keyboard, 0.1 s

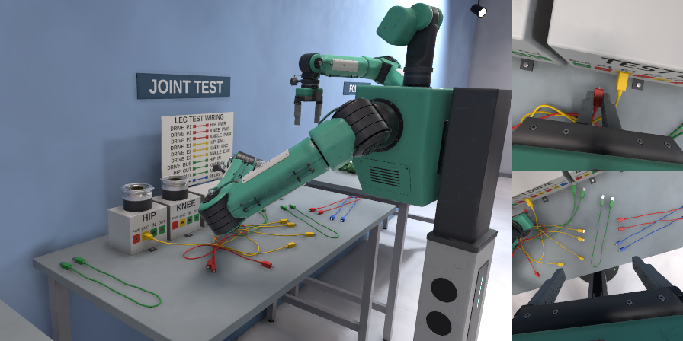R 198 147 1509, 0 100 0, 70 0 72, 110. L -94 480 1396, -30 93 21, 59 1 81, 14. Camera 537, 1 22 97, 100 -4 0

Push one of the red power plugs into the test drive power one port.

L> a4 w3 x14
